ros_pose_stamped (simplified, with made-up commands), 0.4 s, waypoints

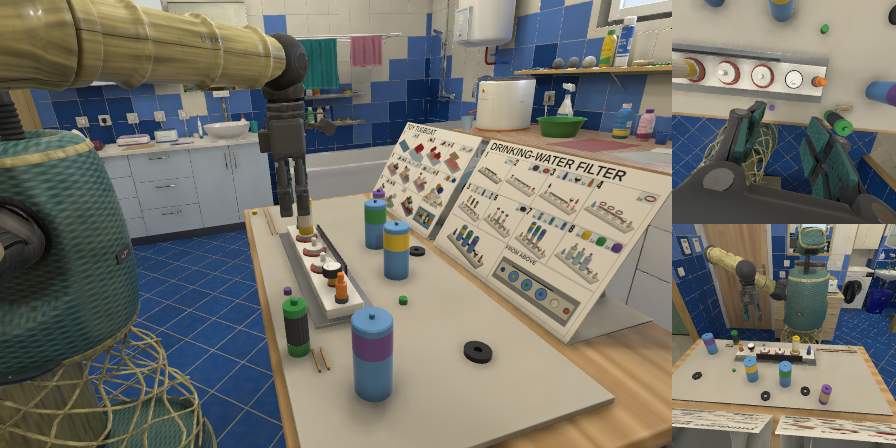R 628 -173 224, 1 1 -100, 2 -100 -1, 56. Base. Camera 671 -818 431, 4 93 -37, 100 -7 -5
pose: {position: {x: 0.6275, y: -0.1734, z: 0.2239}, orientation: {x: -1.000, y: -0.010, z: -0.004, w: 0.005}}
gripper: {position: 0.0560}
base: {forward: 0.0000, left: 0.0000, turn_left: 0.000}

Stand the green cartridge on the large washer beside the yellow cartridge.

pose: {position: {x: 0.6208, y: -0.3194, z: 0.1463}, orientation: {x: -1.000, y: -0.010, z: -0.002, w: 0.002}}
base: {forward: -0.0001, left: 0.0000, turn_left: 0.000}
